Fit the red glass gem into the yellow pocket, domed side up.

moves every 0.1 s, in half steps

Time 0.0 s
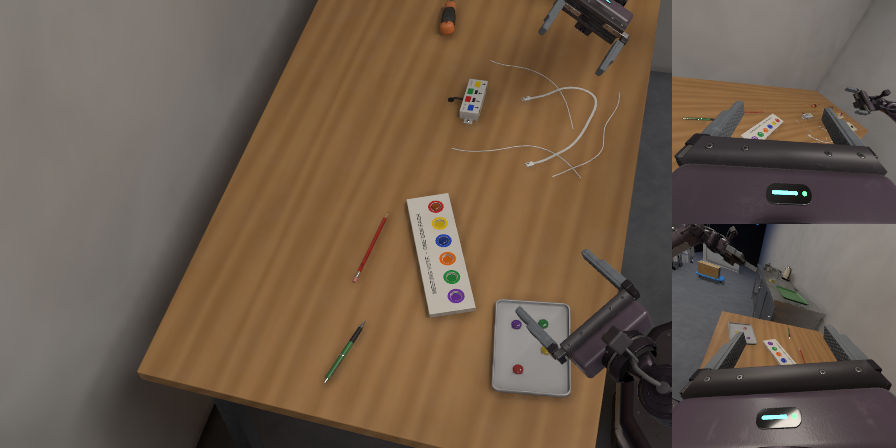C553 R570764531445507417423457547110e687772589 L544760412448507585579467551110e639801354

R502498499 L502498499500500500490
L503506501
L501516504497498497479
R504500500 L500534506491492493500
L497552510486488491476
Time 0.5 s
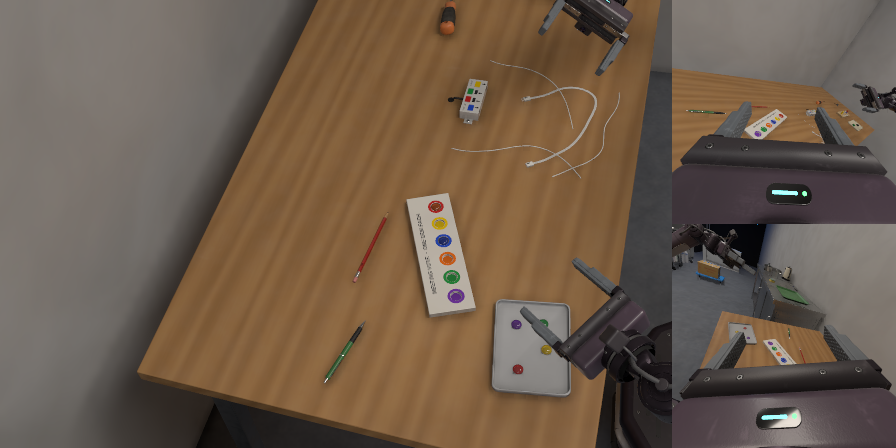C553 R570764531445507417423457547110e687772589 L544766413445513582576466556082e641801354

L495562510482486486500
L495566510478482483490
R502498499 L495566510478480483500
L495562510478480481489
L495558508476478481500
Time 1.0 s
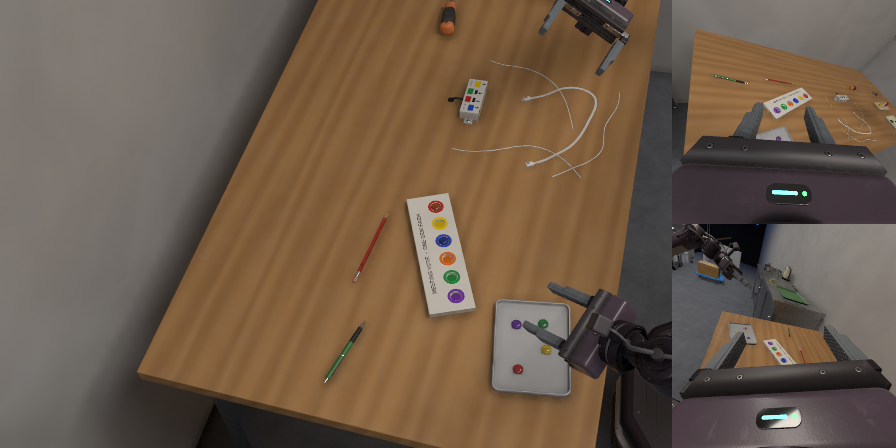C553 R570764531445507417423457547110e687772589 L542782416437536569561468573058e644799352

L497556508476478483490
L497554508478480483500
L496554506478478483490
L496556506476478483500
L497556508476478483493
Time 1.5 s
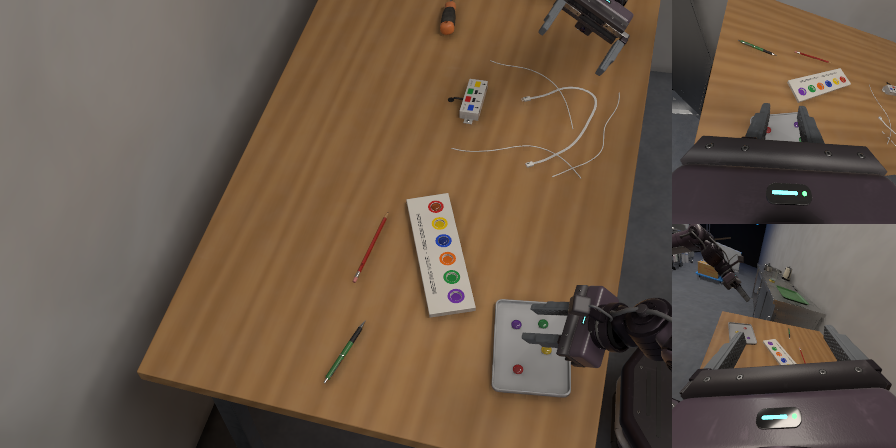C553 R570764531445507417423457547110e687772589 L540800418433562541536479591032e638790346

L496556506476480483500
L495554504479480484500e429450489
L494556502482480486500e429484510
L494566502480480486500e428512530
L495576504480480486500e430526542
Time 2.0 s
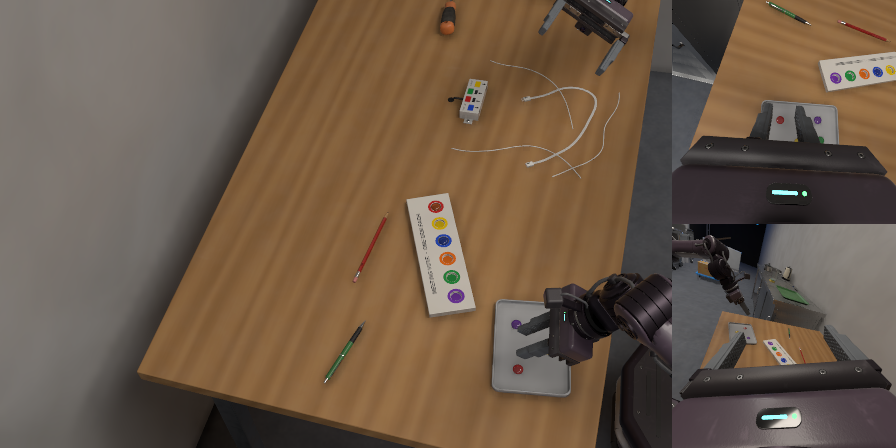C553 R570764531445507417423457547110e687772589 L537817419437577514515494599031e619780346

L494576507486486491500e455526534
L495570504492494495500e487524522
L499550503495498498500e502518510
L502528499e506510504
L502512499e504504500
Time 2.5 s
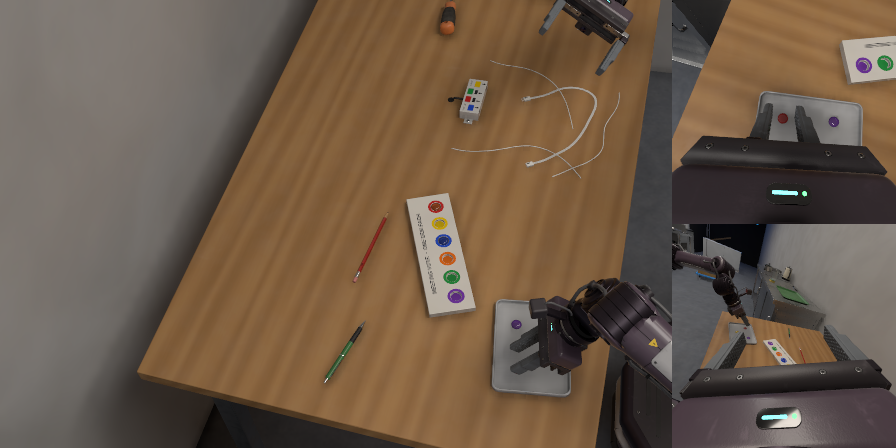C553 R570764531445507417423457547110e687772589 L536831420440580506510500600031e614785350

hold
hold
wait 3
L504498499
hold
L503498497
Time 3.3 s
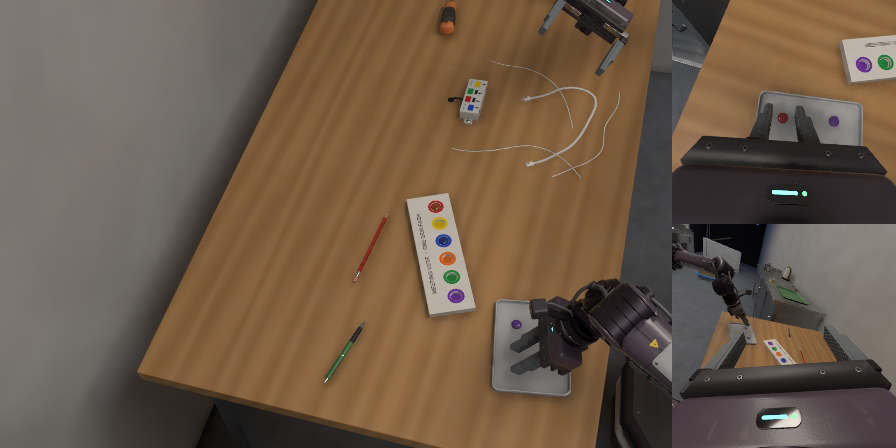C553 R570764531445507417423457547110e687772589 L536831420440579506510500600031e615785350

hold
hold
L503500501
L503506501
L500512500
L499522498
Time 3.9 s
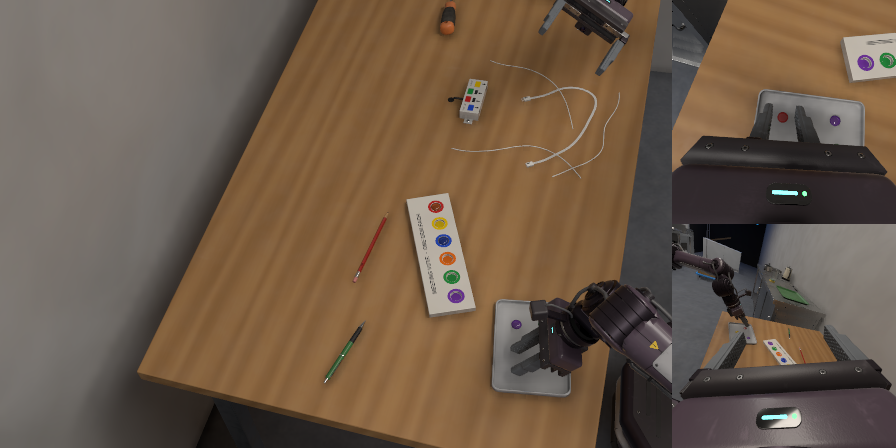C553 R570764531445507417423457547110e687772589 L536833420440580506510500600031e615785350

L502528499
L502524499
L502516499
L502506499
hold
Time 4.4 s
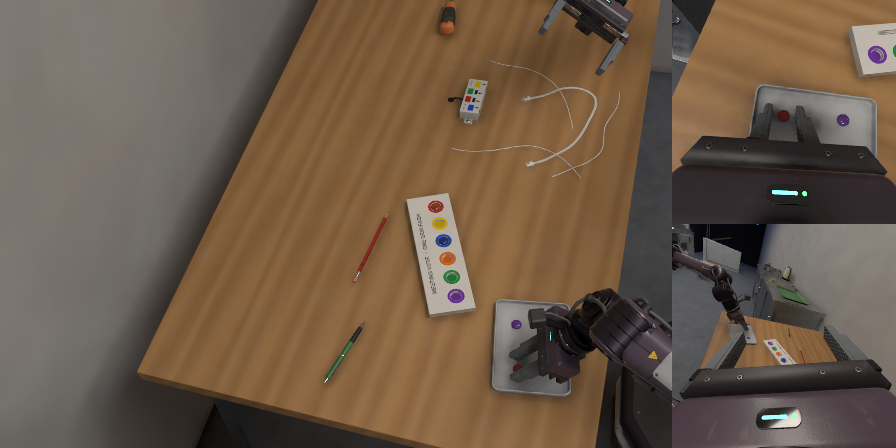C553 R570764531445507417423457547110e687772589 L536838420440580506510500600031e617785349

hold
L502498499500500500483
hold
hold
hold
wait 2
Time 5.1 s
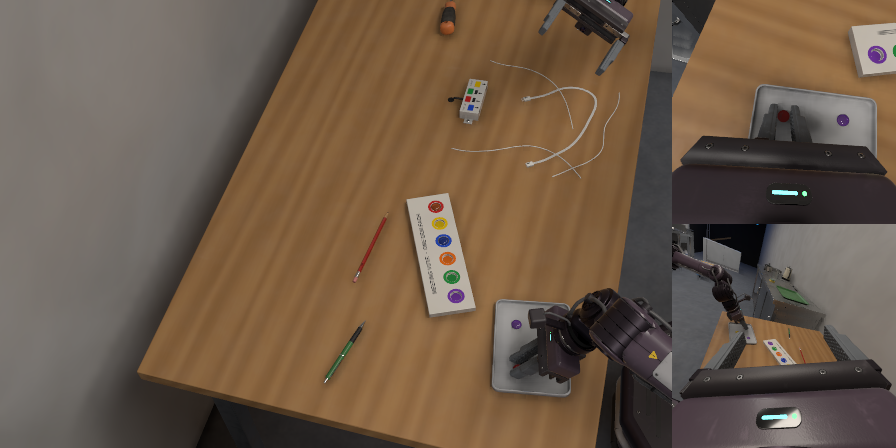C553 R570764531445507417423457547110e687772589 L536838420440580506510500600017e617785349

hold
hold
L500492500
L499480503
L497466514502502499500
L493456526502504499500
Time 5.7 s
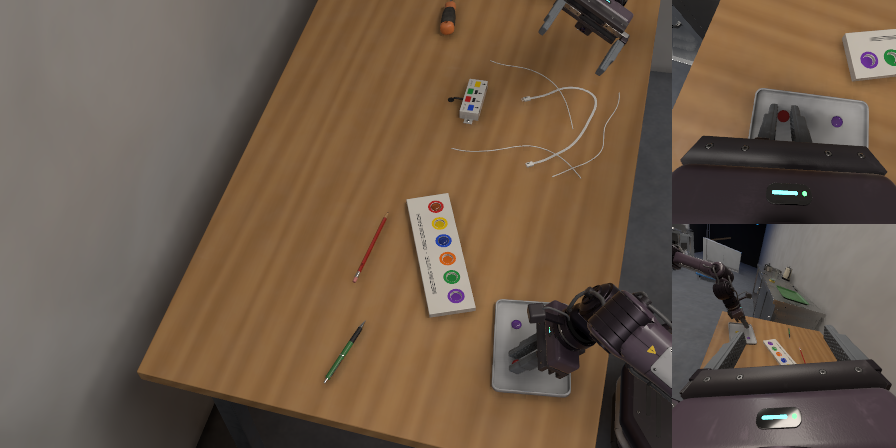C553 R570764531445507417423457547110e687772589 L535834422440580507511500599017e615787351

L486452548500506500500e442522550
L477452569500510500500e420504559
L472460584499516498500e414484556
L470470591499518498500e420472554
L469478593501520502500e432466552
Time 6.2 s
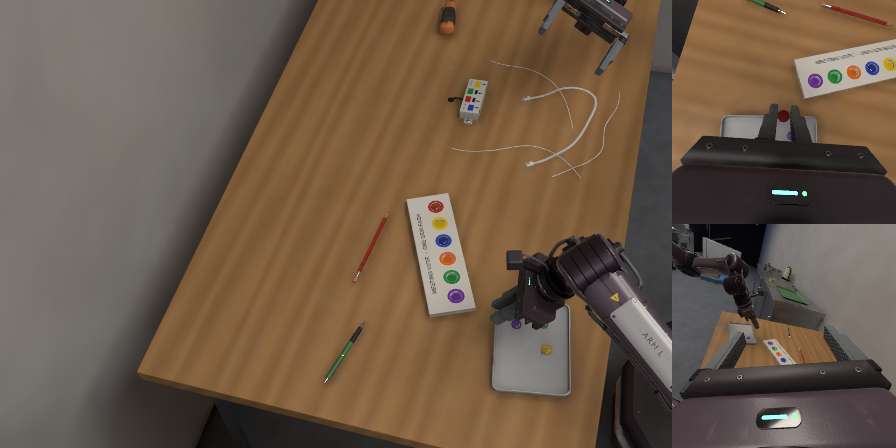C553 R570764531445507417423457547110e687772589 L529823442442580513522500597017e595785365

L470482595501522502500e441464546
L472488594503522501500e449472552
L469492593503522501500e460490558
L469498593503522503500
L470502595503520503500
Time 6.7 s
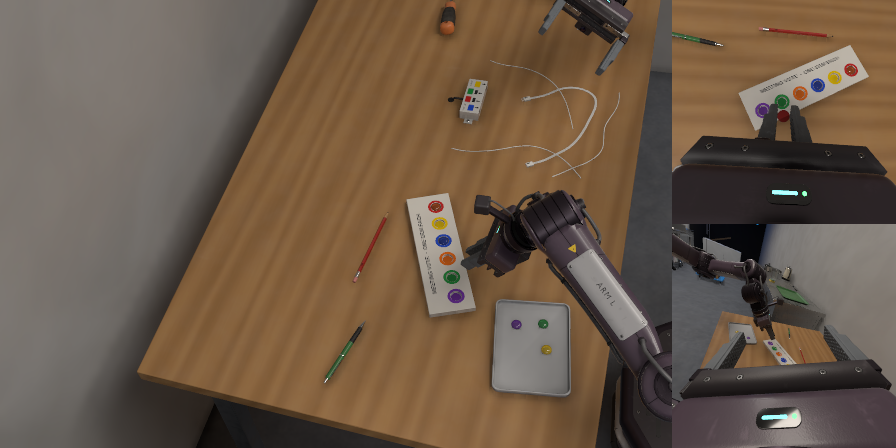C553 R570764531445507417423457547110e687772589 L520821468445579526542500591017e582780381

L470508595501518504500
L469514593501516504500
L472520588503514503500
L475526580503512503500
L479530562
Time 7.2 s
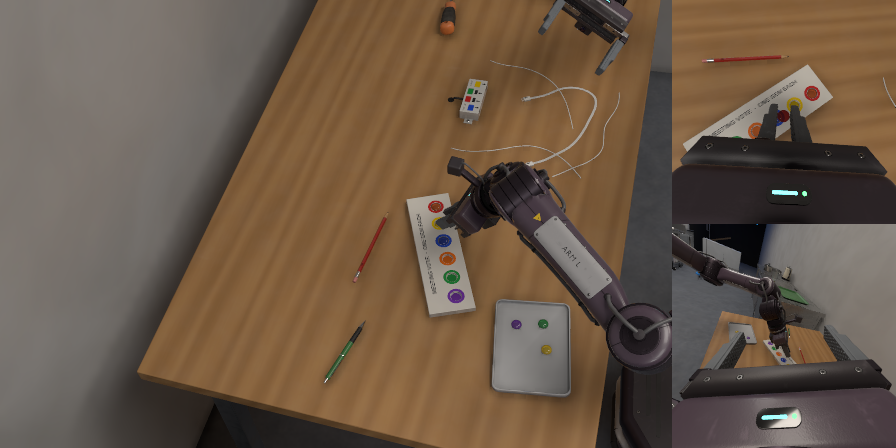C553 R570764531445507417423457547110e688772589 L511826494448578534555500583017e576780400

L486534542
L493530522
L498522505
L502510499
L503502497
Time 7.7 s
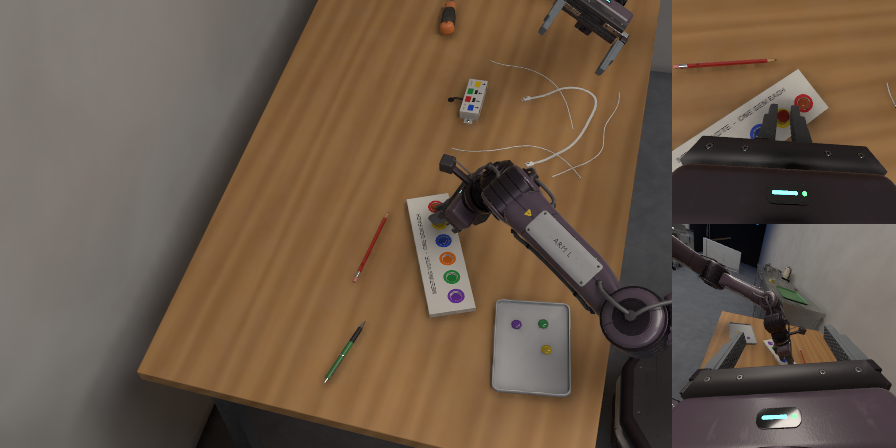C553 R570764531445507417423457547110e688772589 L509833501447578535556500583017e577781406

hold
hold
L501500497
L501504497
L501510497
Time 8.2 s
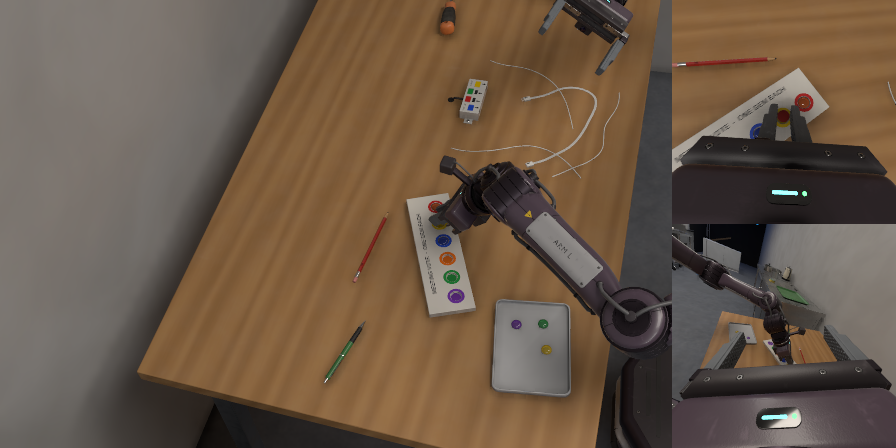C553 R570764531445507417423457547110e688772589 L509834501447578535555500583017e577782405

L501512497
L502510499
L502506499
hold
hold
L503498497
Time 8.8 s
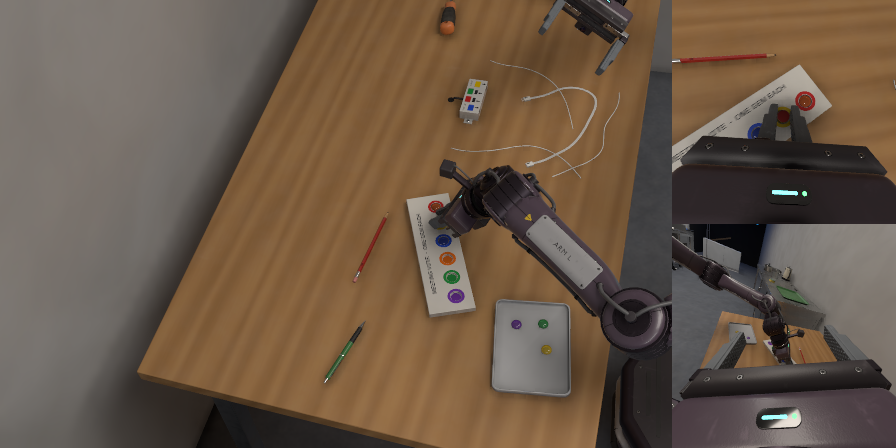C553 R570764531445507417423457547110e688772589 L509836501447578535555500583017e577782406

hold
hold
L501498497
hold
hold
L501498497500500500510
L501498497500500500508
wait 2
L503498497
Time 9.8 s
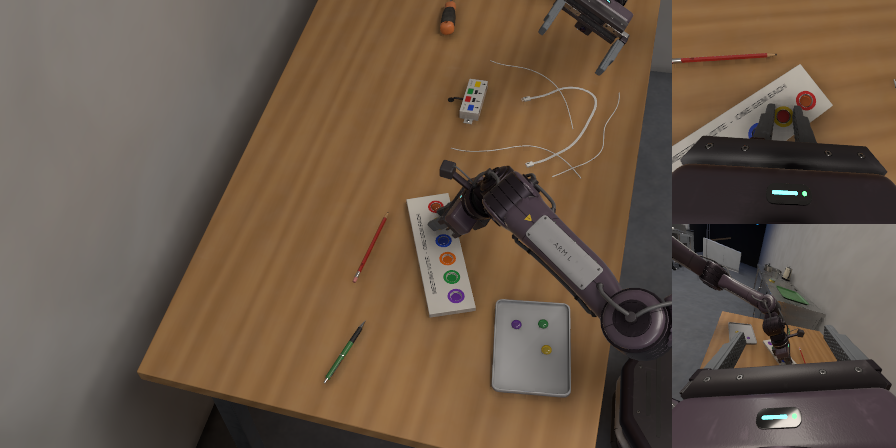C553 R570764531445507417423457547110e688772589 L509836500448578535555500583025e577782405

hold
L501492497
L501482497
L505466496500500500507
L510446492
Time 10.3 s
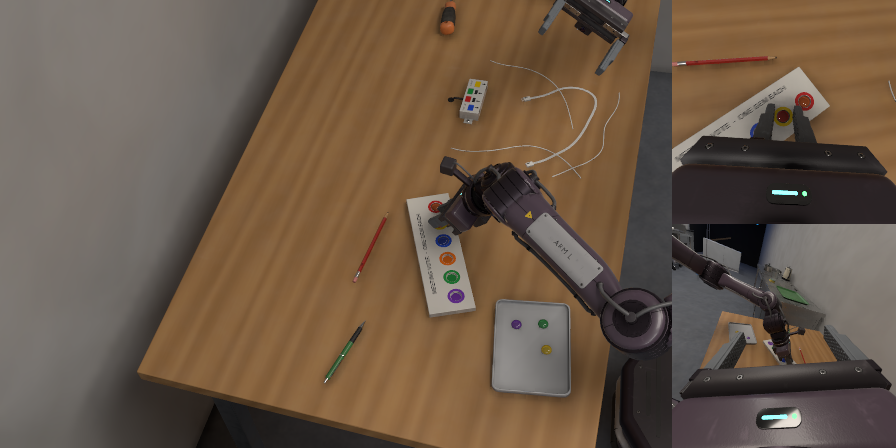C553 R570764531445507417423457547110e688772589 L509832500448578535556500583025e577781405

L520428486500500500516
L534418476
L542420469500500500526
L544436468
L535456474500500500509
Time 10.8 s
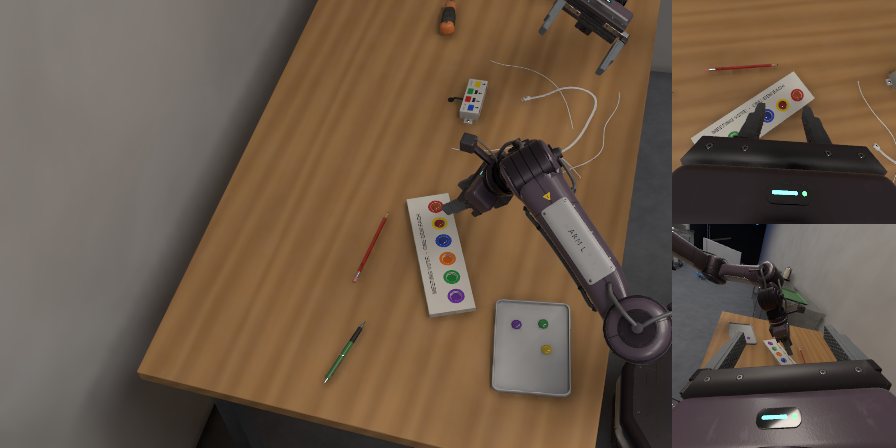C553 R570764531445507417423457547110e688772589 L518812494447577535556500583051e575777399

L523472483
L513486489
L507494495
hold
hold
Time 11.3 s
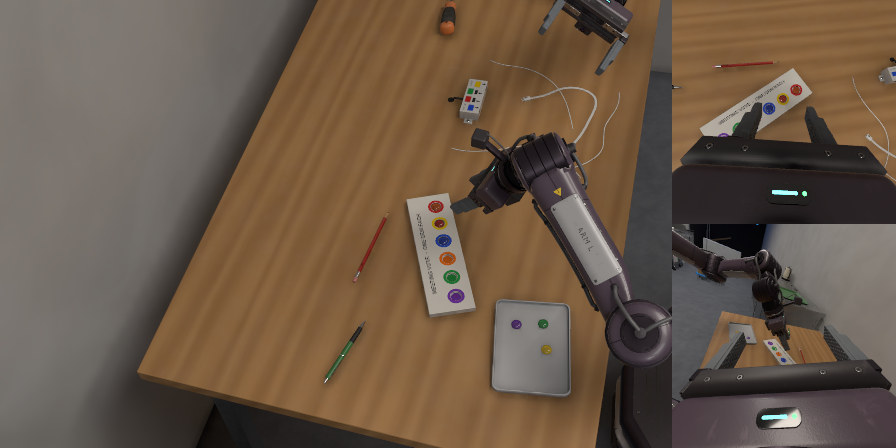C553 R570764531445507417423457547110e687772589 L521808492447577535556500583060e575776398

hold
hold
hold
hold
hold
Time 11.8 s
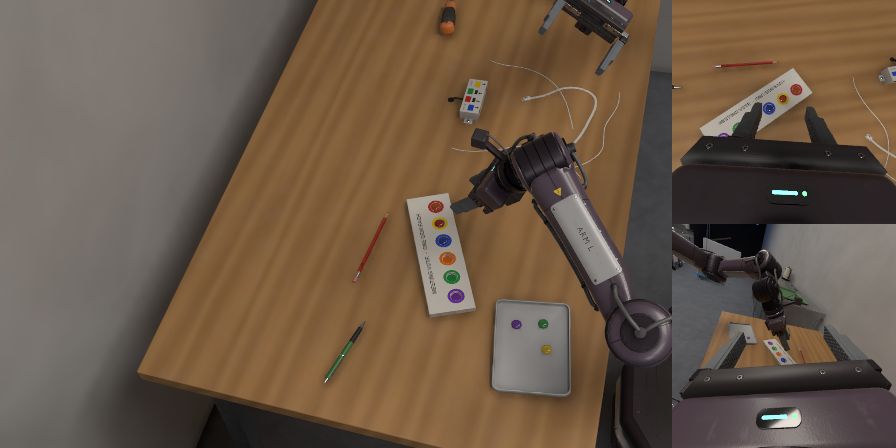C553 R570764531445507417423457547110e687772589 L521809492447577535556500583060e575776398

hold
hold
hold
hold
hold
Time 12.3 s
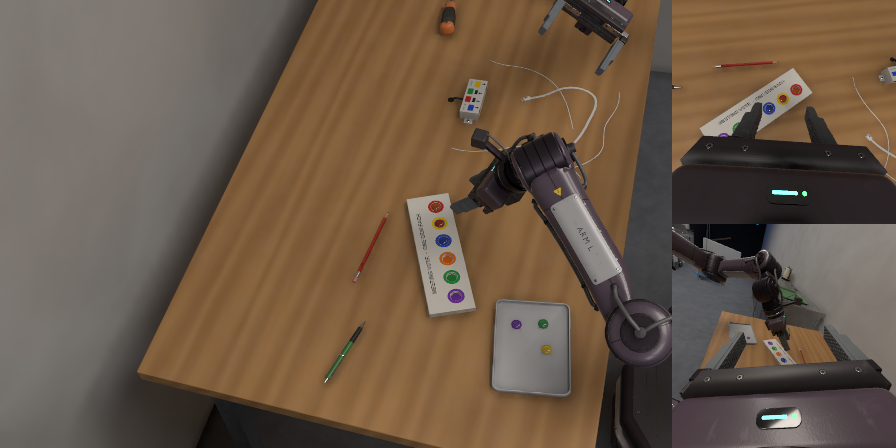C553 R570764531445507417423457547110e687772589 L521809492447577535556500583060e575776398

done
